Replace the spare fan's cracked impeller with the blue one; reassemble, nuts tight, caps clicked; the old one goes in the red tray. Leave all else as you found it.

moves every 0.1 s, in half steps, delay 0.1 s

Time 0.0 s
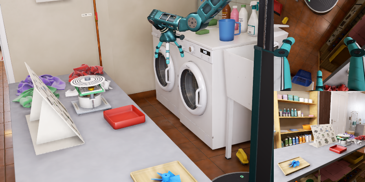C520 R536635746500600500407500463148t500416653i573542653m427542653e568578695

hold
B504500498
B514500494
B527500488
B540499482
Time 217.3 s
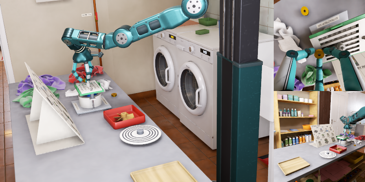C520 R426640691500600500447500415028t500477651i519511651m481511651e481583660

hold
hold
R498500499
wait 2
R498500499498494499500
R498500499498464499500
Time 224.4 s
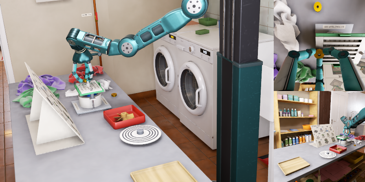C520 R426640691500600499465499406024t500480651i517510651m483510651e482587659

Rt500499500i501500500m499500500
R500500500500472500500t500499500i501501500m499501500
R500500500499430502500t500498500i502501500m498501500
R500500500500408500500t500498500
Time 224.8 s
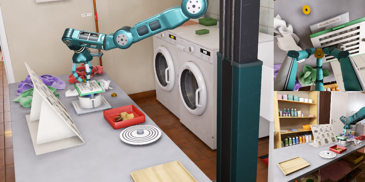C520 R426640691500600500464500407028t500478652i519511652m482511652e484591658

R500500500500398500500
R502500501500396500500
R502500501500394500500t500499501i501500501
R502500501500396500500
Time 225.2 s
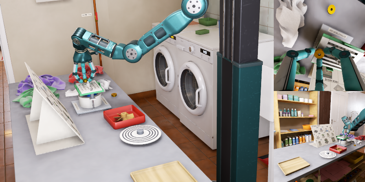C520 R426640691501600500539499408030t500476652i520511652m480511652e493604659

R502500501502396501500t500503499i496498498m504498498
R502500501500426503500t500508497i490494496m510494496
Rt500511496i486492494m514492494
R500500500500526500500
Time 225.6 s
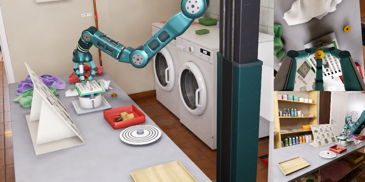C520 R426640691500600500585500448025t500479651i518510651m482510651e498609661

R500500500498574499500
R500500500498598499500
R500500500500606500500
R500500500501606498500
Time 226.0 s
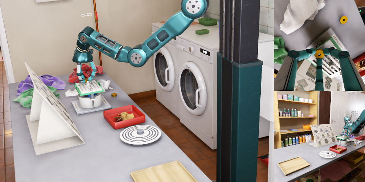C520 R426640691500600499545499411024t500479651i517510651m483510651e492603658

R500500500501606498500
R500500500501600498500
R500500500500594500500t500507497i490494495m510494495
R500500500500568500500t500503499i495497498m505497498
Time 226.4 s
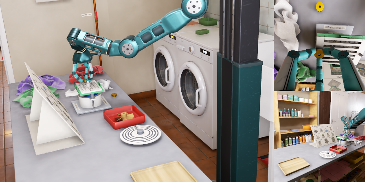C520 R426640691500600500470500405024t500479651i517510651m483510651e483588659

R502500501501536498500t500499500i501500500m499500500
R503500500500514500500
R501500498500504500500t500498500i501501500m499501500
R500500500t500498500
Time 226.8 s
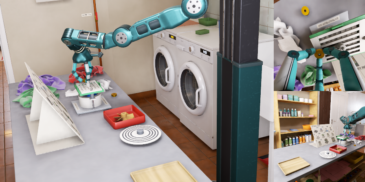C520 R426640691500600500447500415027t500478651i518511652m481511652e480583660

hold
Rt500499500
R500500500500472500500t500501500
R498500499500436500500t500501500m500500499
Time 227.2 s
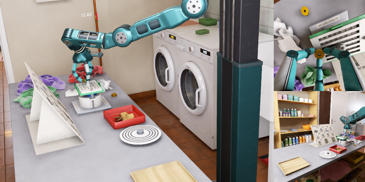C520 R426640691500600500449500414029t500476651i519511652m480511652e481585659

R501502498500412500500
R500500500500400500500
R502500501500396500500
R502500501500396500500
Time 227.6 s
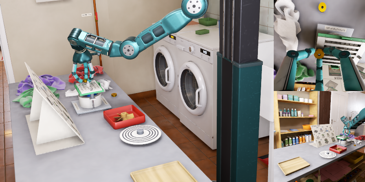C520 R425640691501600500514500401029t500477652i520511652m481511651e491601658

R502500501500396500500t500502501i498499501m501499502
R502500501499394502500i501501501
R502500501499416502500t500499500i499500500m498501501
R502502501500458500500t500503498i495497497m503498498
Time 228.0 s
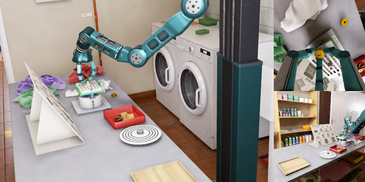C520 R426640691500600500579500439028t500478653i520511653m481511653e498608661

R500502500500508500500t500506497i490494495m508495495
R500502500500560500500t500512496i485492493m514492493
R500500500500594500500t500507498i491495496m509495496
R500500500500604500500t500507498i491495497m509495497
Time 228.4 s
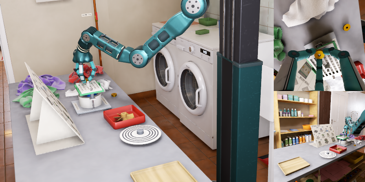C520 R426640691500600500566500425024t500480651i517510651m482511651e495606659

R498500499500606500500t500508497i489494496m510494496
R498500499501606498500t500509496i487493494m512493494
R498500499501602498500m512493494
R498500499501598498500
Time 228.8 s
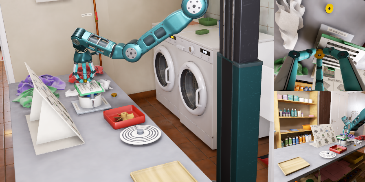C520 R426640691500600499494499400024t500480652i517510652m482510652e486594658

R500500500500580500500t500505498i493496497m506496497
R500498500500546500500t500501500i499500500m501500500
R500498500498502499500t500499500i501500500m499501500
R498500499498452499500t500498500i501501500m498501500
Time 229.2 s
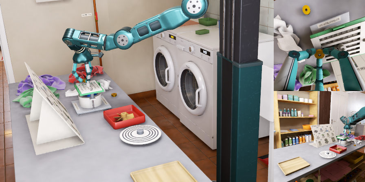C520 R426640691500600500449500414026t500479652i518511652m481511652e481585660

R500502497500420500500t500498500i501501500m498501500
R501502498500404500500t500498500
R502500501500396500500i501501499
R502500501500394500500t500499499
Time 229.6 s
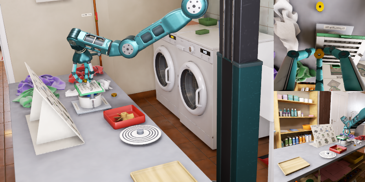C520 R426640691500600499508499400030t500476652i520511652m480512652e490600658

R502500501502396501500t500502500i498499500m502499500
R502500501502396501500i497498499m502499499
R502500501500406500500t500506498i492495497m507496497
R502500501500442500500t500509496i487493494m511493494
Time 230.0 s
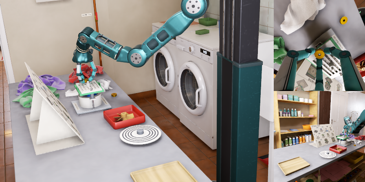C520 R426640691501600501576500435028t500478652i519511652m481511651e497608661

R500500500499490502500t500509496m511494495
R500500500499546502500t500506498i491495496m509495496
R500500500500588500500t500504499i493496497m506496498
R500500500500604500500m507496497
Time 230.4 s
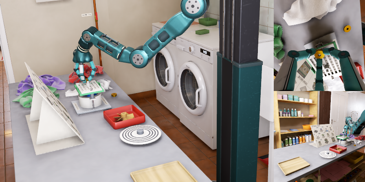C520 R426640691500600500571500429024t500479651i517510651m482510651e496607659

R500500500500606500500t500506497i491495496m508495496
R498500499501604498500t500507496i490494495m510494495
R498500499501604498500t500508497i489494495
R500500500500598500500
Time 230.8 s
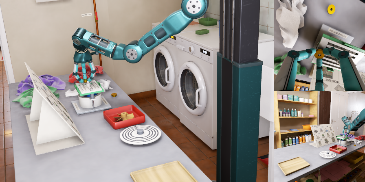C520 R426640691500600500499500400024t500479651i517510651m483510651e487595658

R500500500500586500500t500505498i492496497m507496497
R500498500500556500500t500501499i498499499m502499499
R500498500500526500500t500499500i501500500m499500500
R500500500500510500500t500498500i501501500m499501500
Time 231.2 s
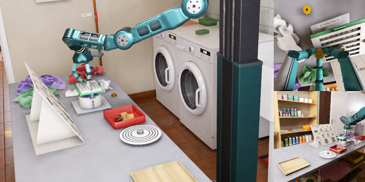C520 R426640691500600500449500414026t500479651i518510651m482510651e481583660

hold
hold
hold
R498500499500460500500t500501500
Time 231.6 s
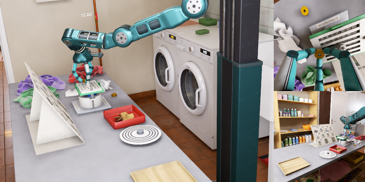C520 R426640691500600500446500416028t500477651i519511652m481511651e480582660

R498500499500422500500
R503500500500406500500
R503500500500400500500
R502500501500394500500
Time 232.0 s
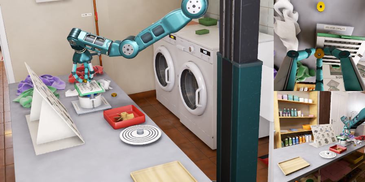C520 R426640691500600499509499400028t500477652i519511652m481511651e489599658

R500500500500394500500t500498501i501500501m498501502
R502502501500396500500t500499500m499501501
R502502501502396501500t500503499i495497498m504498499
R502500501500426503500t500509497i489493495m511494495
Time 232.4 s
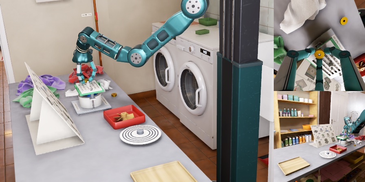C520 R426640691501600500578500437029t500477652i520511652m480511652e497608660

Rt500510496i487492493m513493494
R500500500500526500500t500508497i490494495m510494495
R500500500498574499500t500505498i493496497m507496497
R501500498498598499500
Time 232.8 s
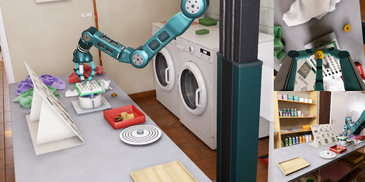C520 R426641691500600499569499428024t500479651i517510651m482510651e496607660

R500500500501604498500t500506498i492495497m508495497
R498500499501606498500t500508497i491495496m509495496
R498500499501606498500t500509497i489494495m511494495
R500500500501602498500
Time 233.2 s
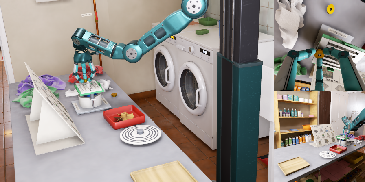C520 R426641691500600499497499400024t500479651i517510651m483510651e488597658

R498500499500594500500t500508497i490494495m510494495
R500500500500568500500t500503499i495497498m504497498
R500498500501536498500t500499500i501500500m499500500
R500498500500488500500
